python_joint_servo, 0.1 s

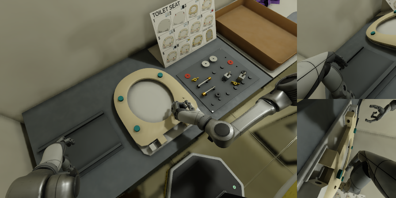R joints 23 28 -88 104 -49 -76 26, 479 -49 59, 78 -46 -43, 51 86 1, 24, tips 14 22 134, 16 79 136, 6 46 80, -11 44 71. L joints -1 57 -14 113 43 -55 20, 535 456 102, 0 -1 -100, -98 18 0, 83, tips 10 -1 134, 25 -101 135, 7 -101 136, -11 -43 71. Torso joints 844. Base. Camera 295 226 711, 40 -22 -89, -56 -83 -4
right.servo_j([0.406, 0.490, -1.530, 1.813, -0.851, -1.331, 0.461])
right.gripper.move(0.024)
right.move_thumb(0.014, 0.022, 0.134)
right.move_index(0.016, 0.079, 0.136)
right.move_middle(0.006, 0.046, 0.080)
right.move_ring(-0.011, 0.044, 0.071)
left.servo_j([-0.023, 1.001, -0.246, 1.974, 0.745, -0.953, 0.343])
left.gripper.move(0.083)
left.move_thumb(0.010, -0.001, 0.134)
left.move_index(0.025, -0.101, 0.135)
left.move_middle(0.007, -0.101, 0.136)
left.move_ring(-0.011, -0.043, 0.071)
torso.move(0.844)
base.move(0.000, 0.000, 0.000)

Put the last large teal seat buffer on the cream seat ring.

right.servo_j([0.401, 0.525, -1.449, 1.950, -0.627, -1.298, 0.457])
right.move_thumb(0.014, 0.022, 0.135)
right.move_index(0.016, 0.078, 0.136)
right.move_middle(0.006, 0.046, 0.079)
left.gripper.move(0.084)
left.move_ring(-0.011, -0.044, 0.071)
